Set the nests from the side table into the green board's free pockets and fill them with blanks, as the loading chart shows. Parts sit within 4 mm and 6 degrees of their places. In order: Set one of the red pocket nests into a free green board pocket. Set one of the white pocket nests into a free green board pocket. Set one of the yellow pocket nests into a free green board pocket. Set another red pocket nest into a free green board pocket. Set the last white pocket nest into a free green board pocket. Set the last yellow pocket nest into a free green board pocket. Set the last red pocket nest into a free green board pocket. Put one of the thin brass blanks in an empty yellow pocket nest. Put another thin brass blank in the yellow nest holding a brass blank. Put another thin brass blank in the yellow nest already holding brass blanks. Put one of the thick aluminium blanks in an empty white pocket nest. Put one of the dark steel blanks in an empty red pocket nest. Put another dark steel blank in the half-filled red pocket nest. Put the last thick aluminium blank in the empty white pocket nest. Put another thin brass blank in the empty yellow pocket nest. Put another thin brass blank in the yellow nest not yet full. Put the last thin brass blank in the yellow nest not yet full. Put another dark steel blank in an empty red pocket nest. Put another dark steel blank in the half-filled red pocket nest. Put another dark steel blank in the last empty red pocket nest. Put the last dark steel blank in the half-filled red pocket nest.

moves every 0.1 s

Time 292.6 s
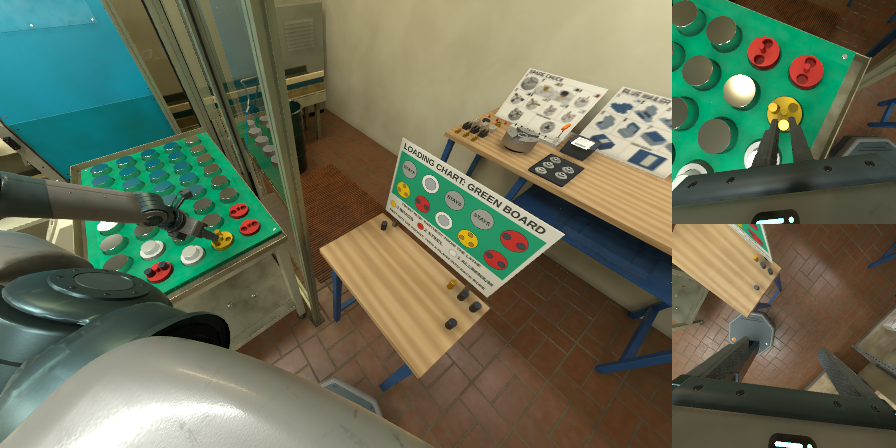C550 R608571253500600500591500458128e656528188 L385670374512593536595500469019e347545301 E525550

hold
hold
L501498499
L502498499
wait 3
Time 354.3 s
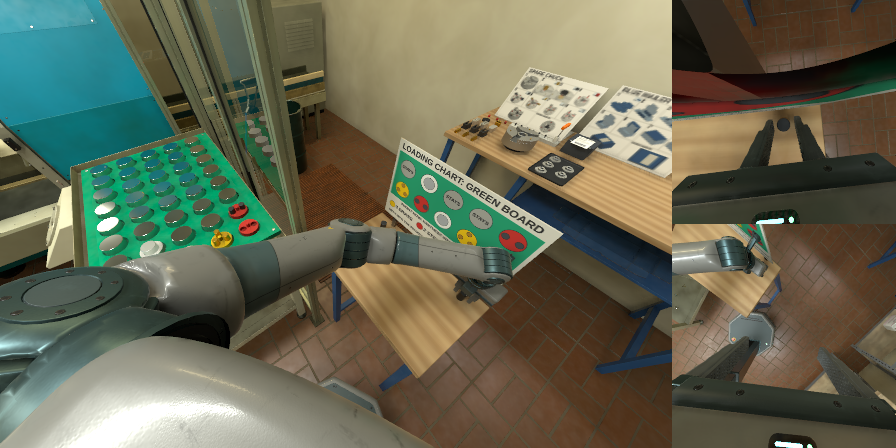C550 R607571253500600500591500458128e655528188 L600683326520597515560500420038e502609325 E525550

hold
hold
hold
L499499500500500500462
hold
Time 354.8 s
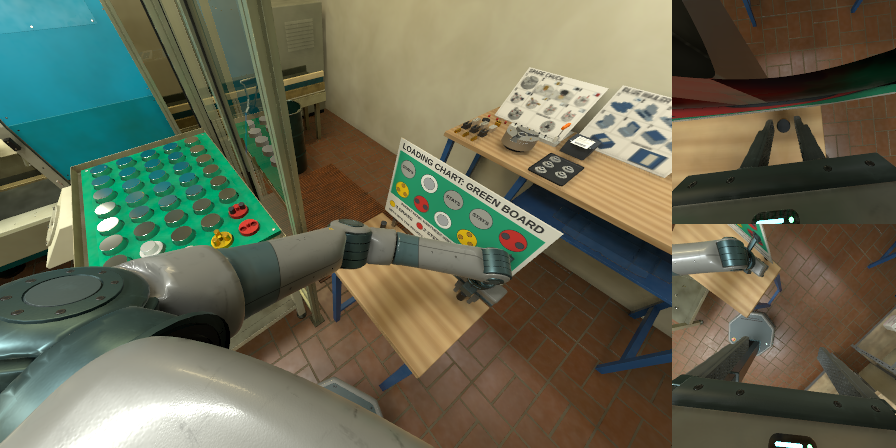C550 R607571253500600500591500458128e655528188 L600684326521597515560500420036e502609325 E525550

hold
L498499499
L498498499
L498494499
L498489499
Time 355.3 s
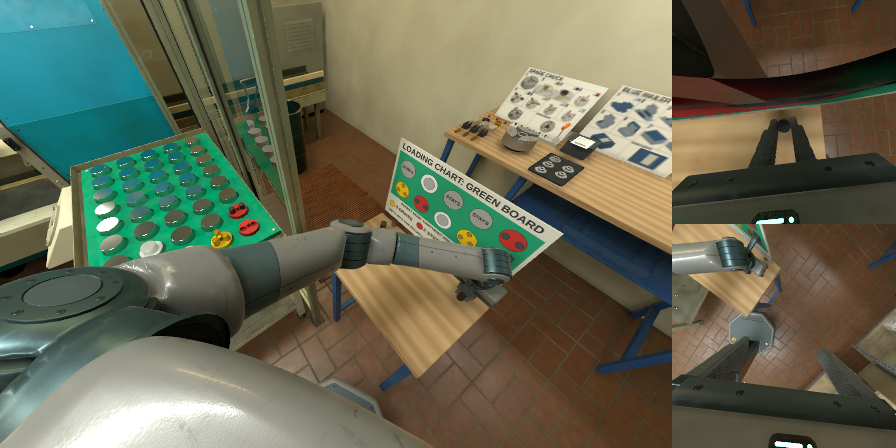C551 R607571253500600500591500458128e655528188 L600683326521597515560500420023e502609325 E525550

L498480499e501490507
L497472498e501487510
L496467498
L496467497
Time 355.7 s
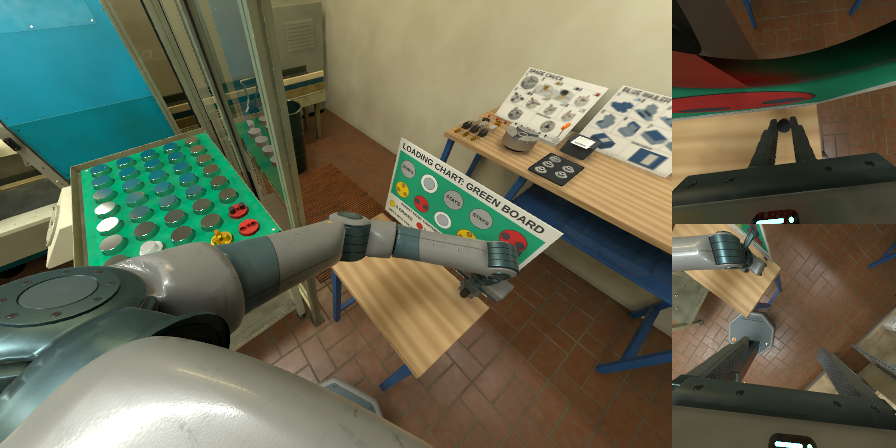C551 R607571253500600500591500458128e655528188 L600675325521597515560500420023e501606328 E525550

L496471499
L497478499
L497486499
hold
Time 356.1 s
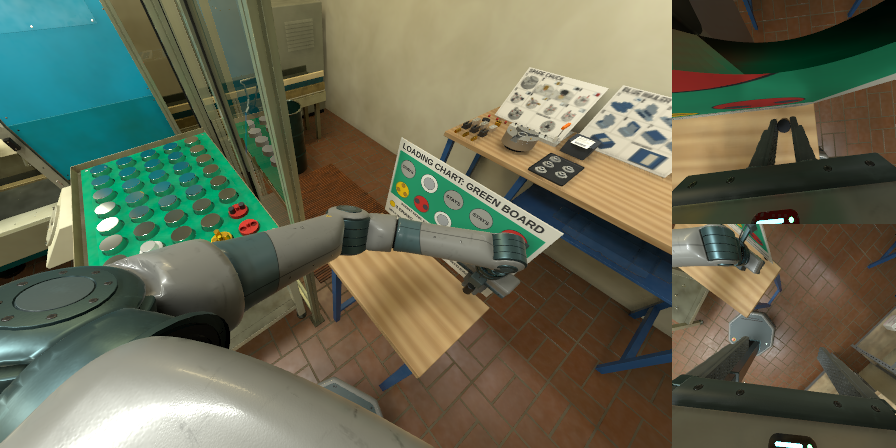C551 R607571253500600500591500458128e655528188 L599669325521597515560500420023e501603330 E525550

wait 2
L499498499
hold
L498496499
L497491499
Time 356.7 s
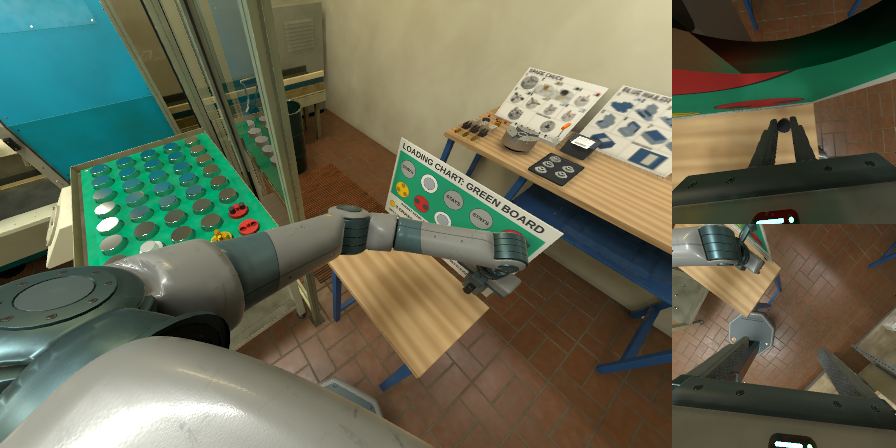C551 R607571253500600500591500458128e655528188 L599668325521597515560500420023e501603330 E525550

L491485501
L482480502
L467479505
L450483507e460500526
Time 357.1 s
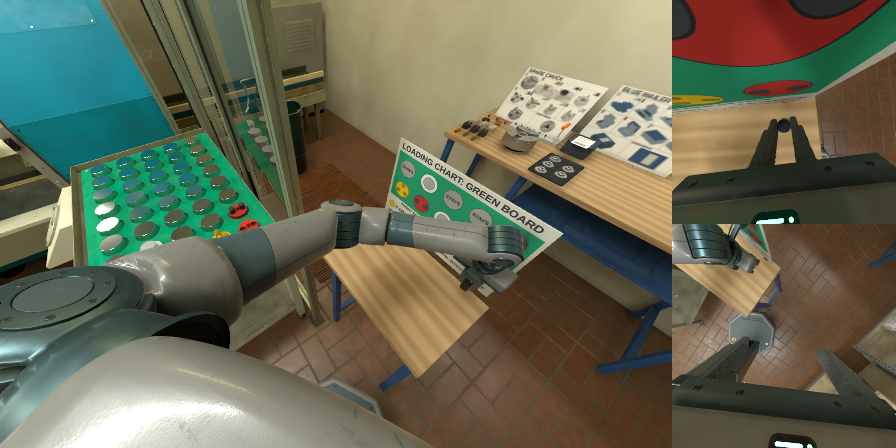C550 R607571253500600500591500458128e655528188 L593662326521597515560500420023e497602334 E525550

L437488509e448503528
L429493510500499500500e440505528
L425497511
L424499511
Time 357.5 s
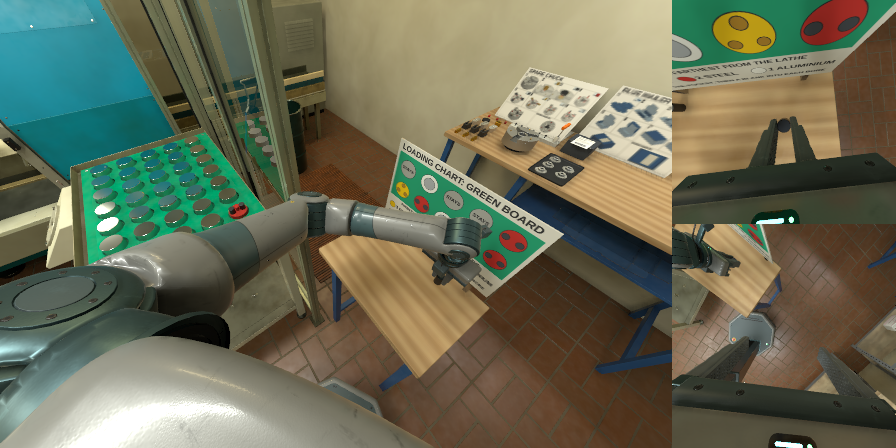C551 R607571253500600500591500458128e655528188 L572660329522596516560500420023e479603343 E525550

L423500511
L423500511500499501500
L423500511e428499513
L423500511e427496510
